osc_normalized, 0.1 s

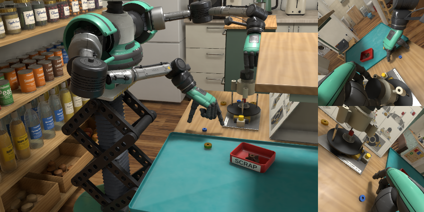R 455 -166 39, 1 -1 -100, 100 5 1, 71, tips 15 -12 123, 15 105 124, 7 43 74, -10 40 66, -22 39 59. L 576 -12 182, -1 0 -100, -7 100 0, 27, tips 15 -18 124, 15 -75 125, 6 -45 63, -10 -43 56, -22 -42 51. Base. Camera 685 -1207 558, -33 86 -39, 94 34 -5

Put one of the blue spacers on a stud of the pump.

[0.000, 0.000, 0.000, 0.000, 0.000, 0.000, -0.12, 0.000, 0.041, 0.000, 0.000, -0.042, -0.002, 0.000, 0.000, 0.000, 0.000, 0.000, 0.000, 0.000, 0.000, 0.000, -0.017, -0.003, -0.012, 0.003, -0.022, -0.028, 0.74, 0.000, 0.000, 0.000, 0.000, 0.000, 0.000, 0.000, 0.000, 0.000, 0.000, 0.000, 0.000, 0.000, 0.000, 0.000, 0.000, 0.000, 0.000]
